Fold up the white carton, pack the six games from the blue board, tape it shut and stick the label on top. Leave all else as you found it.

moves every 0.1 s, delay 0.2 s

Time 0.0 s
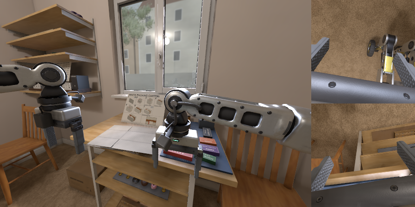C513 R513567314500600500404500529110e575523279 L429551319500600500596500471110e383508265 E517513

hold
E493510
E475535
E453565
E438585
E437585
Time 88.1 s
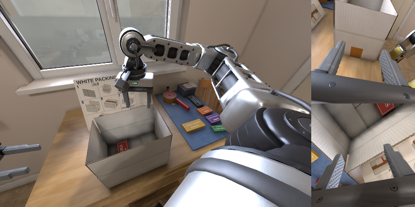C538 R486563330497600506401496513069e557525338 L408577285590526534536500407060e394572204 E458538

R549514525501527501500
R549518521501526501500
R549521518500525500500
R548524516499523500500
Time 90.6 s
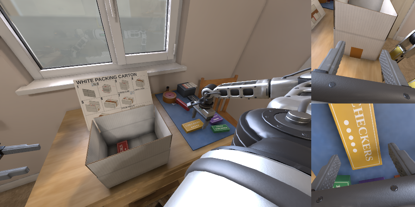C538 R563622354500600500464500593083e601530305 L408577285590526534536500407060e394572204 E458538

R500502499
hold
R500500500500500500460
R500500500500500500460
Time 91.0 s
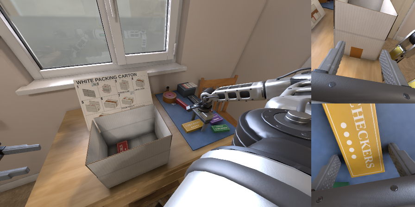C538 R563623354500600500464500593083e601530306 L408577285590526534536500407060e394572204 E458538

R500500500500500500460
R500500500500500500490
R500498500500500500490
R500486500500500500490
R499473500
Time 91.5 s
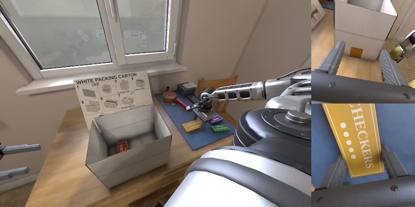C538 R563623354500600500465500594057e601530306 L408577285590526534536500407060e394572204 E458538

R500465500
R500465500
R500478500
R500493500
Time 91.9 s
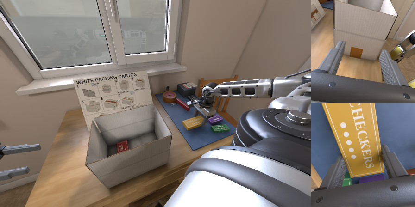C538 R563611354500600500464500593057e604529301 L408577285590526534535500407060e394572204 E458538

hold
hold
R489491496500491500500
R479481492500481500500e500504501
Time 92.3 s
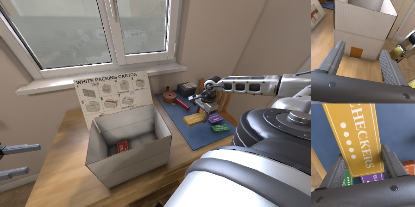C538 R563608354500600500465500593057e604528300 L408577285590526534536500407060e394572204 E458538

R471473489500474500500
R467469487500469500500
R463465485499465500500
R460462484499462500500
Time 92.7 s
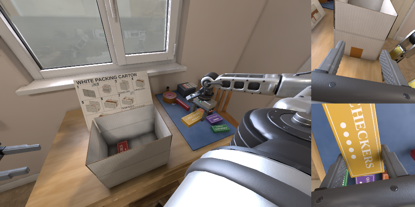C538 R551597350501600501433500574057e603530301 L408577285590526534536500407060e394572204 E458538

R457460483500460500500
R455460482500460500500
R454462481499462500500
R453465481499465500500
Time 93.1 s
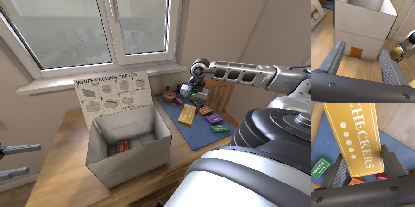C538 R533580342500600501403500523057e597530311 L408577285590526534535500407060e394572204 E458538

R453469482499469501500
R454474482499474501500
R455481482500481500500e458492529
R456489482500488500500
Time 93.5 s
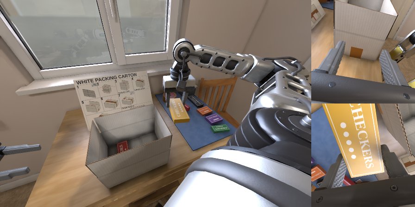C538 R512566334500600500403500475057e582530326 L408577285590526534535500407060e394572204 E458538

R454499482
R453509482
R460518484
R469527487
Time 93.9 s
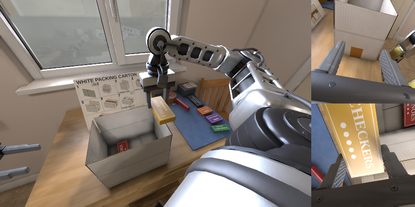C538 R495564327500600500406500465057e561527337 L408577285590526534535500407060e394572204 E458538

R483540493
R495555499
R500570501
R501578500e503526498
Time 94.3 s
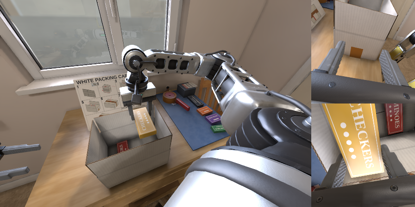C538 R483579323500600500406500465057e554533339 L408577285590526534536500407060e394572204 E458538

R501573500500499500500
R501561501
R502544500
R502529500
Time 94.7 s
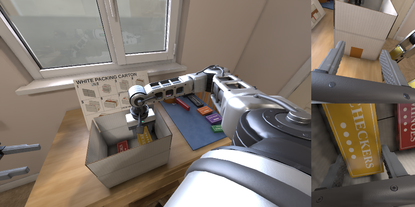C538 R483613323501600500407500465057e552544338 L408577285590526534536500407060e394572204 E458538

R501519501
R500514501500500500510
R501508500500500500509
hold
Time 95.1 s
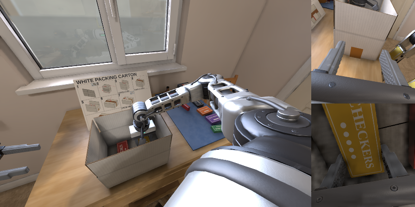C538 R484623323500600500407500465067e551548337 L408577285590526534536500407060e394572204 E458538

hold
R500497500
R500485500
R500470500
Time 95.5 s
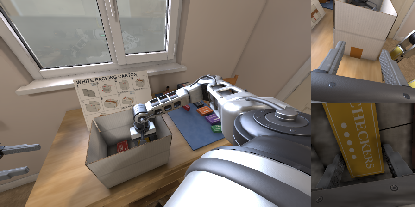C538 R484623323500600500407500464066e552548337 L408577285590526534536500407060e394572204 E458538

R499456500
R499444500
R500434500
R501429500e501472502
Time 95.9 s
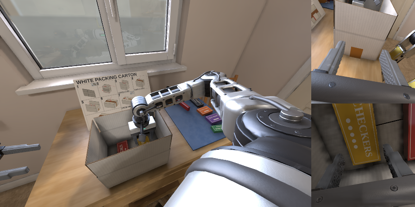C538 R484605323500600500407500464066e554541338 L408577285590526534536500407060e394572204 E458538

R500431500e498471502 Le500497500
R502437500
R517448503
R533460507500501500500
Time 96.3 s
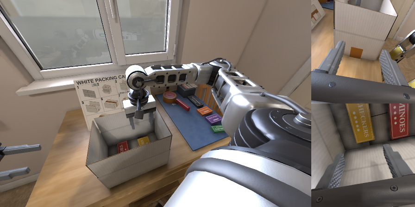C538 R484576323500600500407500464066e554531339 L408578285590526534535500406060e394572204 E458538

R543480509500504500500
R546497510499507499497
R549508511499512499500
R552513512500518500500
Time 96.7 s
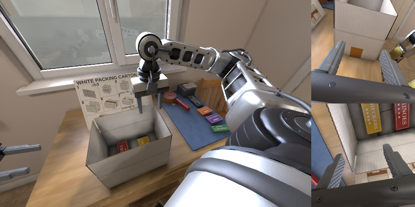C538 R499565326499600500405500468066e571528333 L408578285590526534536500407060e394572204 E458538

R555516512500523500500
R557519513500527499500
R557522513500531499500e543504451
R557523512500534500500e537504449
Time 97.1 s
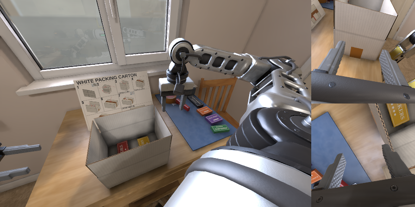C538 R525573332500600500400500503063e594530315 L408578285590526534536500407060e394572204 E458538

R557523513500535500500e530502450
R556524513500536500497e521499456
R554526512500537499500
R552525512501536499500
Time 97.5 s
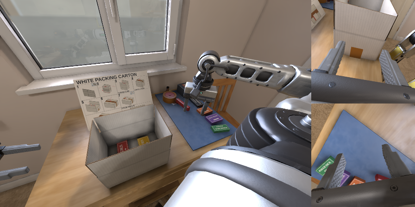C538 R547581337499600500412500547063e607530293 L408577285590526534536500407060e393572204 E458538

R549523511501534499500
R545521510500532500500e505501481
R541519509500529500500e503503487
R535517508500525500500e502502491
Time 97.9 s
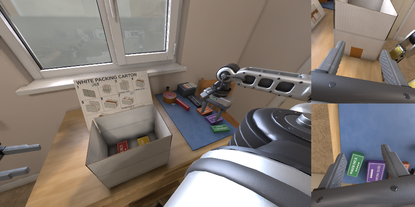C538 R569592341500600500449500586060e611529282 L408577285590526534536500407060e394572204 E458538

R529514506500520499497e501502496
R522510505500515499500
R512505503501508500500
hold
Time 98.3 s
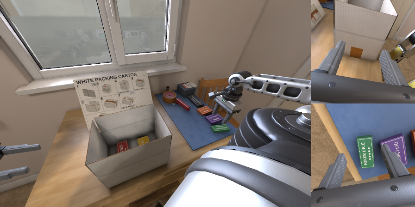C538 R585599345500600499484501599057e611530279 L408577285590526534536500407060e394572204 E458538

R500500500
hold
hold
hold
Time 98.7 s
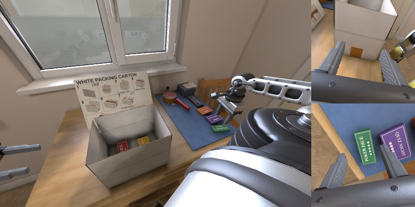C538 R586600345500600500486500599057e611530279 L408577285590526534536500407060e394572204 E458538

R516513503
R532526505500501500500
R537533505
R531534505500500499500e499509507 Le500500499
R518531503
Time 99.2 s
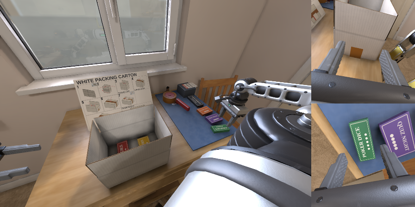C538 R597609346500600500487500599057e611531280 L408577285590526534536500407060e394572204 E458538

R506527501
R500521499
R499515500
R500508500
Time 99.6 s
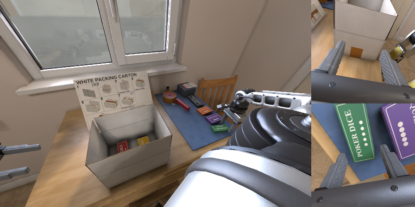C538 R601621347501600500486500599057e610534283 L408577285590526534535500407060e393572204 E458538

hold
hold
R500499500500500500460
R500500500500500500460
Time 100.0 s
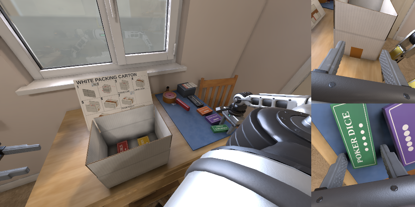C538 R601623347501600500487500599057e610534284 L408577285590526534536500407060e393572204 E458538

R500500500500500500460
R500500500500500500490
R500498500500500500490
R500486500500500500490
R500473500e503496488
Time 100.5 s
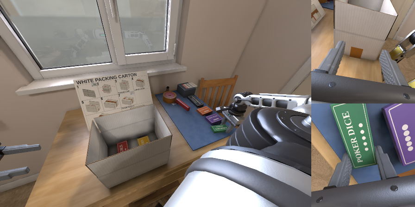C538 R601623347500600500487500599039e610534284 L408577285590526534536500407060e393572204 E458538

R500466499e503496488
R500466500e503494489
R500478500
hold
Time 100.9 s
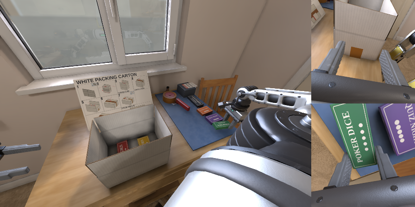C538 R601609347501600500487500599039e611532279 L408577285590526534535500407060e393572204 E458538

hold
hold
hold
hold
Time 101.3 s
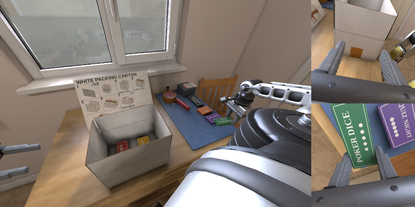C538 R601608347501600500487500599039e611531279 L408577285590526534536500407060e393572204 E458538

R487492501499496501500
R473484501498491502500
R463478500498487502500
R457475500497485503500e498500510
R453473499497483504500
